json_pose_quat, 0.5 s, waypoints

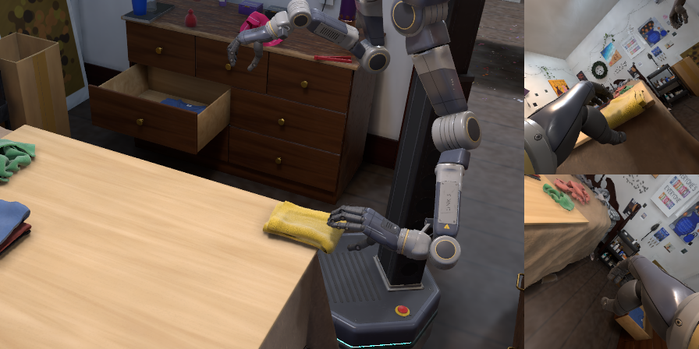R 434 -223 187, 25 -7 -97, 93 -26 25, 39, tips 15 20 124, 22 74 126, 4 74 125, -13 75 122, -28 77 109. L 260 438 39, 69 -41 -60, -51 30 -80, 74, tips 15 -2 124, 21 -91 125, 4 -92 125, -13 -92 122, -27 -92 108. Base. Camera 661 1556 943, -15 -83 -54, -99 14 5
{"right": {"position": [0.434, -0.223, 0.187], "rotation": [0.103, 0.788, 0.602, 0.077], "gripper": 0.039, "thumb": [0.015, 0.020, 0.124], "index": [0.022, 0.074, 0.126], "middle": [0.004, 0.074, 0.125], "ring": [-0.013, 0.075, 0.122], "little": [-0.028, 0.077, 0.109]}, "left": {"position": [0.260, 0.438, 0.039], "rotation": [0.223, -0.444, 0.776, -0.390], "gripper": 0.074, "thumb": [0.015, -0.002, 0.124], "index": [0.021, -0.091, 0.125], "middle": [0.004, -0.092, 0.125], "ring": [-0.013, -0.092, 0.122], "little": [-0.027, -0.092, 0.108]}, "base": [0.000, 0.000, 0.000]}

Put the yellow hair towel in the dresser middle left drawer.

{"right": {"position": [0.434, -0.224, 0.187], "index": [0.021, 0.074, 0.126], "middle": [0.004, 0.075, 0.125], "ring": [-0.013, 0.074, 0.122], "little": [-0.027, 0.077, 0.109]}, "left": {"position": [0.293, 0.417, 0.026], "rotation": [0.236, -0.437, 0.765, -0.410], "gripper": 0.067, "thumb": [0.015, -0.006, 0.124], "index": [0.021, -0.088, 0.125], "middle": [0.004, -0.089, 0.125], "ring": [-0.013, -0.090, 0.122]}, "base": [0.000, 0.000, -0.001]}
